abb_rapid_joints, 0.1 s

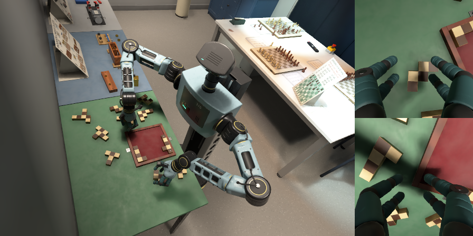R joints 105 65 -120 131 84 -73 -32, 361 -219 68, 1 1 -100, -13 99 1, 35, tips 19 -26 131, 19 25 131, -19 26 131, -19 -25 131. L joints 104 66 -124 141 -128 52 -37, 389 140 79, 39 -29 -87, -57 -82 1, 56, tips 19 36 131, 19 -36 131, -19 -36 131, -19 36 131. Torso joints 646. Base. Camera 737 450 1101, -49 -42 -76, -79 59 18
T_ROB_R: MoveAbsJ [104.8,64.6,-119.6,130.7,83.8,-73.0,-32.1], vmax, fine, tool0;
T_ROB_R: g_MoveTo 34.7;
T_ROB_R: Set_thumb [18.6,-25.9,130.9];
T_ROB_R: Set_index [18.6,25.0,131.1];
T_ROB_R: Set_middle [-18.6,25.6,131.0];
T_ROB_R: Set_ring [-18.6,-25.5,131.0];
T_ROB_L: MoveAbsJ [103.6,65.7,-124.1,141.4,-127.6,51.7,-37.1], vmax, fine, tool0;
T_ROB_L: g_MoveTo 55.9;
T_ROB_L: Set_thumb [18.6,36.4,130.6];
T_ROB_L: Set_index [18.6,-35.7,130.9];
T_ROB_L: Set_middle [-18.6,-35.7,130.9];
T_ROB_L: Set_ring [-18.6,35.8,130.9];
Set_torso [646.3];
Set_base [0.0,0.0,0.0];

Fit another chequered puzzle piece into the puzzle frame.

T_ROB_R: MoveAbsJ [105.6,80.0,-121.9,132.4,80.5,-76.0,-16.9], vmax, fine, tool0;
T_ROB_R: Set_index [18.6,25.1,131.1];
T_ROB_R: Set_middle [-18.6,25.8,131.0];
T_ROB_R: Set_ring [-18.6,-25.2,131.0];
T_ROB_L: MoveAbsJ [97.8,65.4,-123.6,142.2,-137.0,50.3,-34.2], vmax, fine, tool0;
T_ROB_L: g_MoveTo 61.3;
T_ROB_L: Set_thumb [18.6,38.7,130.8];
T_ROB_L: Set_index [18.6,-39.0,130.5];
T_ROB_L: Set_middle [-18.6,-39.0,130.5];
T_ROB_L: Set_ring [-18.6,39.0,130.5];
Set_base [-0.1,-0.1,0.0];
